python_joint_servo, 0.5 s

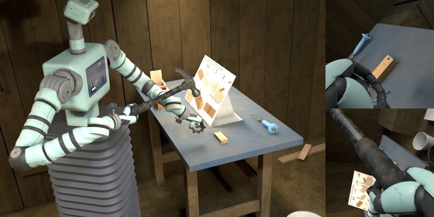R joints -8 59 11 132 -69 57 -117, 322 -199 377, -11 94 31, 71 30 -64, 0, tips 33 55 80, 18 29 63, -2 28 60. L joints 30 28 -44 99 145 104 -135, 492 175 60, 10 3 -99, -88 -46 -10, 0, tips 15 -34 90, 16 -44 91, 6 -38 53. Torso joints 330. Base. Camera 851 -1431 973, -29 86 -42, 96 28 -8
right.servo_j([-0.147, 1.024, 0.194, 2.297, -1.203, 0.990, -2.034])
right.gripper.move(0.000)
right.move_thumb(0.033, 0.055, 0.080)
right.move_index(0.018, 0.029, 0.063)
right.move_middle(-0.002, 0.028, 0.060)
left.servo_j([0.516, 0.495, -0.766, 1.721, 2.524, 1.821, -2.351])
left.gripper.move(0.000)
left.move_thumb(0.015, -0.034, 0.090)
left.move_index(0.016, -0.044, 0.091)
left.move_middle(0.006, -0.038, 0.053)
torso.move(0.330)
base.move(0.000, 0.000, 0.000)

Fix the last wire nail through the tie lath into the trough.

right.servo_j([-0.145, 1.013, 0.195, 2.300, -1.206, 0.987, -2.062])
right.move_thumb(0.030, 0.062, 0.075)
right.move_index(0.017, 0.028, 0.053)
right.move_middle(-0.003, 0.030, 0.051)
left.servo_j([0.482, 0.436, -0.850, 1.761, 2.137, 1.919, -2.124])
left.move_thumb(0.015, -0.037, 0.088)
left.move_index(0.017, -0.040, 0.089)
